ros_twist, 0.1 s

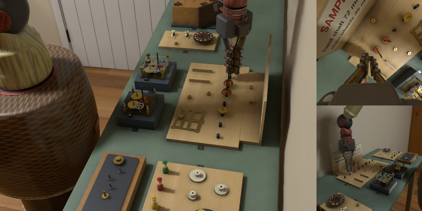R 607 148 46, -1 0 -100, -84 -54 1, 2. Camera 499 -851 744, -10 76 -64, 100 6 -8

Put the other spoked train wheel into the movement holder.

twist: {linear: {x: 0.012, y: 0.000, z: 0.070}, angular: {x: 0.00, y: 0.00, z: 0.00}}
gripper: {position: 0.000}
